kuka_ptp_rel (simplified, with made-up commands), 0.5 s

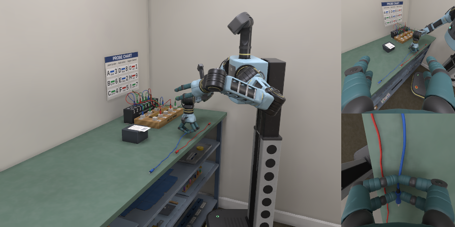R joints 35 28 -66 112 45 -97 96, 349 -54 18, -1 4 -100, 90 -44 -2, 0, tips 18 -6 108, 19 6 108, -19 10 107, -19 -10 107. L joints 139 106 -111 82 -37 103 -160, 361 462 392, 31 -86 -40, -94 -34 0, 112, tips 19 66 131, 19 -66 131, -19 -66 131, -19 66 131. Torso joints 772. Base. Camera 443 1759 685, 1 -96 -28, -100 -1 0

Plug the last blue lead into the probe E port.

R: PTP_REL {A1 -5.04, A2 20.23, A3 19.98, A4 6.84, A5 15.88, A6 9.25, A7 -3.63}
L: PTP_REL {A1 -0.02, A2 -0.07, A3 -0.09, A4 -0.35, A5 0.05, A6 0.15, A7 -0.24}
